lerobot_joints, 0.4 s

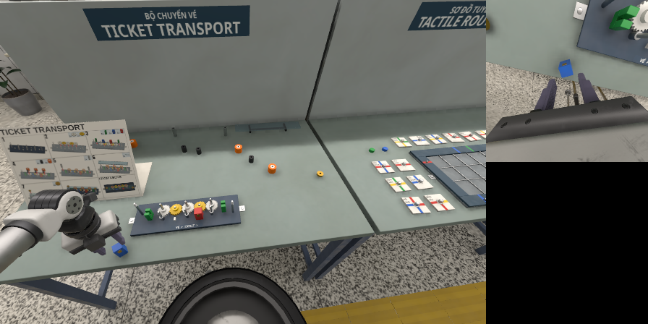R joints -109 103 104 117 84 72 -33, 506 345 898, 0 0 -100, 46 -89 1, 42. Torso joints 677. Base. Camera 250 -10 1470, 69 -9 -72, -12 -99 0
{"j1.pos": -108.6, "j2.pos": 102.6, "j3.pos": 103.7, "j4.pos": 116.7, "j5.pos": 84.3, "j6.pos": 72.0, "j7.pos": -33.0, "grip.pos": 38, "t1.pos": 677.2, "forward.pos": 0.0, "left.pos": 0.0, "turn_left.pos": 0.0}

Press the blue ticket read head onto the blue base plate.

{"j1.pos": -106.5, "j2.pos": 101.2, "j3.pos": 105.9, "j4.pos": 114.7, "j5.pos": 85.9, "j6.pos": 71.2, "j7.pos": -35.9, "grip.pos": 38, "t1.pos": 677.2, "forward.pos": 0.0, "left.pos": 0.0, "turn_left.pos": 0.0}
